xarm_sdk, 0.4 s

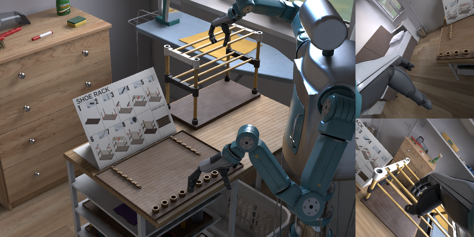R 365 -493 379, 0 -1 -100, 78 -63 1, 38, tips 15 20 125, 24 73 125, 6 73 125. L 443 310 234, 0 0 -100, -100 0 0, 96, tips 15 12 123, 21 -106 124, 4 -106 125. Base. Camera 556 1741 1362, -1 -85 -52, -100 1 0
right.set_servo_cartesian([365.2, -493.1, 379.2, 179.6, 0.3, 51.2])
right.set_gripper_position(338)
right.move_thumb(14.7, 20.2, 124.6)
right.move_index(23.5, 73.5, 125.5)
right.move_middle(6.0, 73.2, 125.1)
left.set_servo_cartesian([443.3, 310.4, 234.0, 180.0, 0.0, -90.0])
left.set_gripper_position(850)
left.move_thumb(15.2, 12.0, 123.1)
left.move_index(21.2, -105.7, 124.2)
left.move_middle(4.1, -106.2, 125.3)
base.move(0.0, 0.0, 0.0)

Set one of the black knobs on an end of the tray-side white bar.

right.set_servo_cartesian([396.3, -384.4, 368.9, 179.8, 0.0, 62.0])
right.set_gripper_position(336)
right.move_thumb(14.8, 19.9, 124.6)
right.move_index(23.5, 73.5, 125.4)
right.move_middle(5.9, 73.3, 125.1)
left.set_servo_cartesian([443.4, 310.6, 233.6, 180.0, 0.0, -90.0])
base.move(-0.1, 0.0, 0.0)
